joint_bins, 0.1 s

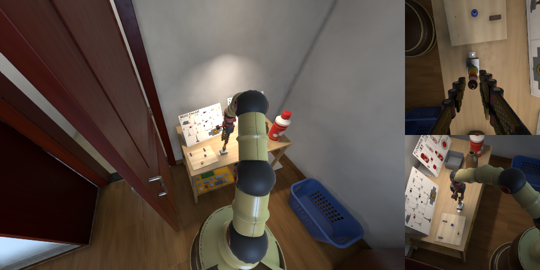R joints 29 36 16 84 0 44 68, 605 -314 178, 0 0 -100, 99 -12 0, 27. Torso joints 250. Camera 51 152 1002, 61 -29 -74, -43 -90 0

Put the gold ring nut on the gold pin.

123 124 130 132 128 125 133 53 128
